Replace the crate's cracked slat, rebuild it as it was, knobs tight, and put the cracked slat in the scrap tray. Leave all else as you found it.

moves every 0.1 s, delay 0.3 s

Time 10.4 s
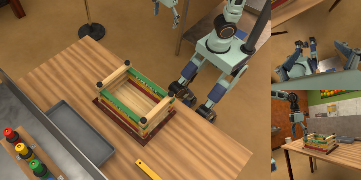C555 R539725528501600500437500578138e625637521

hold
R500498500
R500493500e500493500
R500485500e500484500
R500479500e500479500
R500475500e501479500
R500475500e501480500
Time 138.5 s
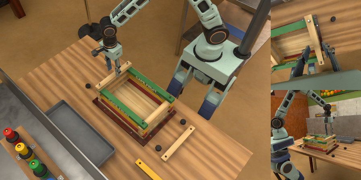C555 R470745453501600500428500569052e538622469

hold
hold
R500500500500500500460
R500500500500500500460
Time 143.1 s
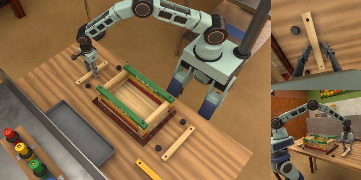C555 R433781484500600500428500569052e507663483

R520453470500523499500
R523456463500527499500
R525459460500529500500
R527462458500530500500
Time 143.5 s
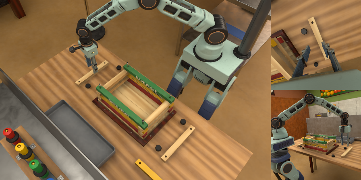C555 R438761476500600500446500584052e515647476

R527465457500531499500
R528469455500531499500
R530472453499531499500
R531475452499532499500
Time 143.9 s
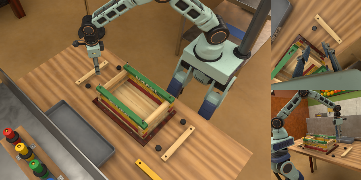C555 R450744458499600500488500599052e527632464

R531481451500532499500
R532489449500530499500
R533497447500528499500
R531508451500524499500
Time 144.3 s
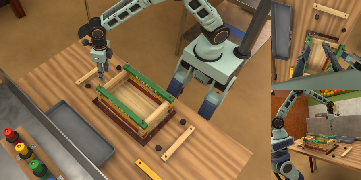C555 R463734437499600500535500594052e540624453

R528521455500519499500
R522526464499512500500
R514523477499506500500
R507514489
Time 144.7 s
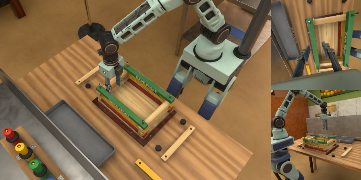C555 R476737416500600501566499576052e547623443

R503507496
hold
hold
R499500501
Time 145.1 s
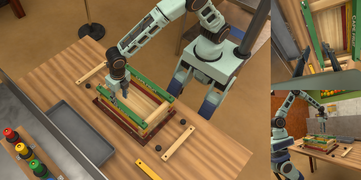C555 R480744409500600500570500572052e547625439

hold
hold
hold
R499500500
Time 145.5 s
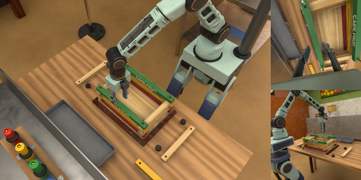C555 R480744409500600500569500572052e547625439

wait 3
R500508500
R500516500
R500522500e490508498
R500523500
R500520500
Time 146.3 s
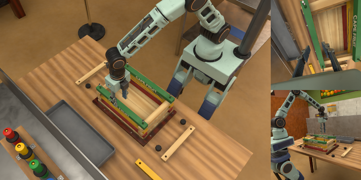C555 R480746409500600500569500572052e546626438

R500515500
R501509500
R500503500500500500500
hold
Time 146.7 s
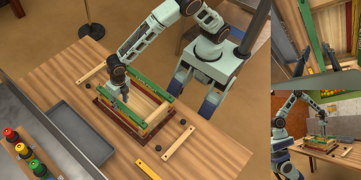C555 R480755409500600500569500572052e542629437

R500500500500500500460
R500500500500500500460
R500500500500500500460
R500500500500500500460
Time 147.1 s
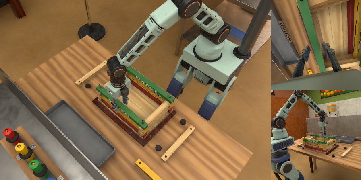C555 R480756409500600500569500572052e542630437

R500500500500500500471
hold
hold
hold
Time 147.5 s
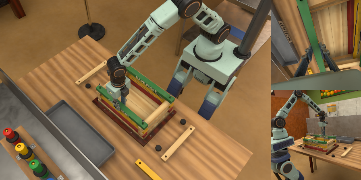C555 R480756409500600500569500572028e542630437

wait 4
R501500499
hold
hold
hold
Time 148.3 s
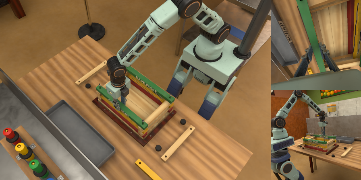C555 R480756409500600500569500572027e542630437

R500488500
R500475500
R500465500
R501462500
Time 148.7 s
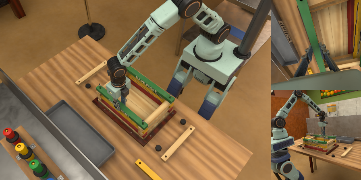C555 R480755409500600500569500572027e543629437

R502465499500499500500
R506471496500497500500
R518482488501492499500
R533490478501487499500
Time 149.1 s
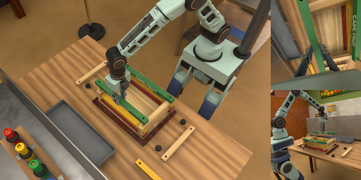C555 R480740409500600500569500572027e549623441

R544495470500482500500
R550498467500480500500
R552501466500479500500
R553503465500479499500
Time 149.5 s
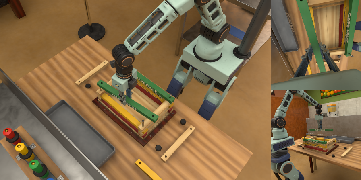C555 R493734400500600500555500584027e556619441

R552504466500479499500
R552506466500478499500
R551507466500478499500
R552508466499479499500
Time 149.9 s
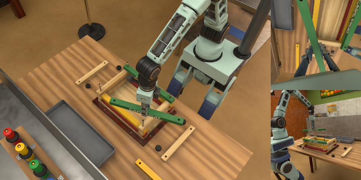C555 R515735385500600501526499597027e565616439

R551510466499480500500
R551512466500479500500
R550513466500479500500
R550515467500479499500
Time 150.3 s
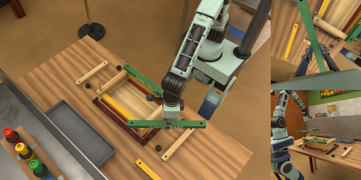C555 R538739371500600501493499600027e570617434

R550517468499480499500
R549520468499481500500
R548523468499481500500
R546527469499481499500
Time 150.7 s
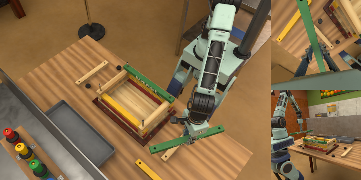C555 R559746356500600501463499593027e574622424

R542533472499482499500
R539539474499484500500
R530546480499488500500
R521549486499492500500
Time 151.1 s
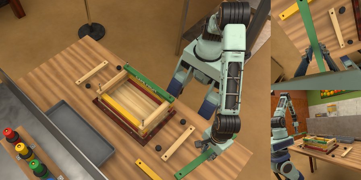C555 R579758343500600501438499579027e579632411

R510544493499495500500e500529480
R502532497e497521487
R499521500
R499512501
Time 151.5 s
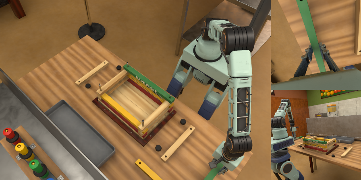C555 R589778336499600501428499569027e583646399

R499506501
hold
hold
R500500500500500500500
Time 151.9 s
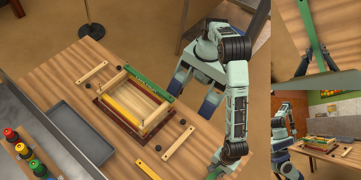C555 R589784337500600500428500569027e582650397

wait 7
R500500500500500500525
hold
hold
hold
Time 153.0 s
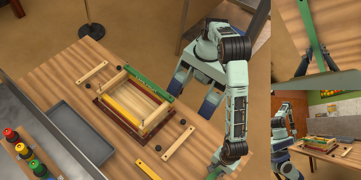C555 R589784337500600500428500569030e582650397

hold
hold
R500498500
R500488500
R498477502501501500500
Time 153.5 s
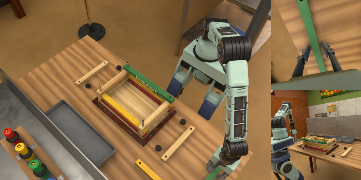C555 R589784337500600500428500569052e582650397

R493468509501505500500
R488464518500510500500
R480462530500516500500
R474465538501520500500
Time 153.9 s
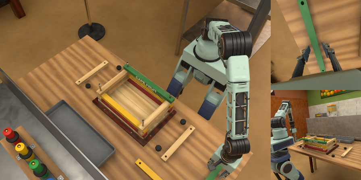C555 R588775338500600501430499571052e582644401

R470469542501522500500
R469471544501523500500
R469473546501523500500
R468475547501523500500
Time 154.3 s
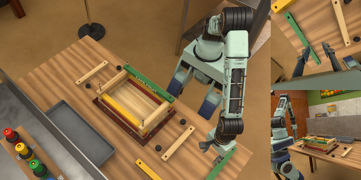C555 R578760353500600500452500588052e580628416

R468478547501523500500
R467479547501523500500
R467480547501523500500
R466482548501523500500
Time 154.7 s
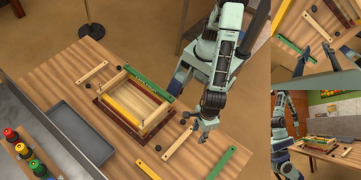C555 R564749373500600500485500599052e579616433

R466484549501522500500
R466486549501521500500
R466488549501521500500
R465490549501520500500
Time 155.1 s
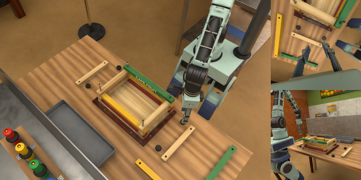C555 R550741394500600500518500598052e580609450

R465493550501519500500
R465497549501518501500
R465501550502517501500
R465505549502515500500
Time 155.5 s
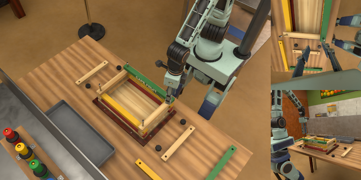C555 R536736415501600499547500588052e581606461

R467511547501512500500
R469515542501509501500
R478516531501505501500
R486513519
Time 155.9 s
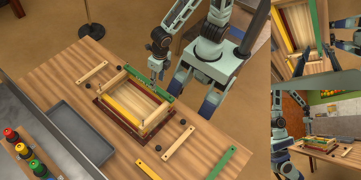C555 R521738436501600499566500575052e577607464

R493507509
hold
hold
hold
